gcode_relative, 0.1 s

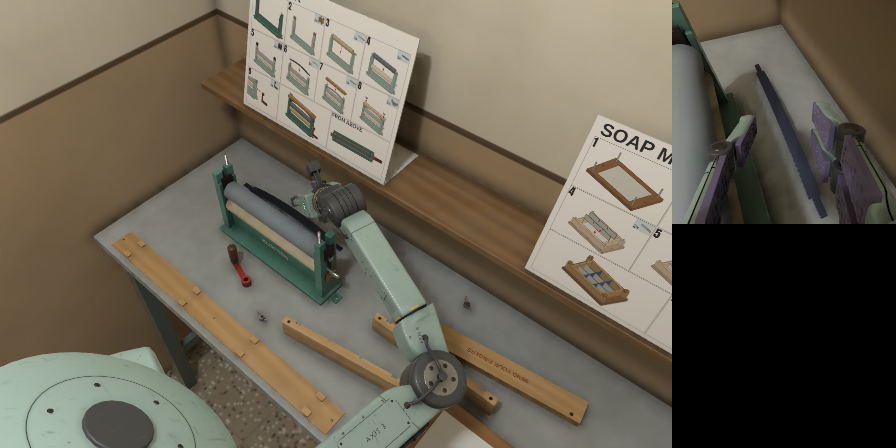R 650 566 973, 8 79 -60, 99 -11 -1, 50. Base. Camera 229 -256 1911, 34 56 -75, 84 -54 -2

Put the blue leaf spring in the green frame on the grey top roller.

G91 G1 X0.9 Y10.8 Z-14.2 A0.7 B-0.3 C2.7 S49.6
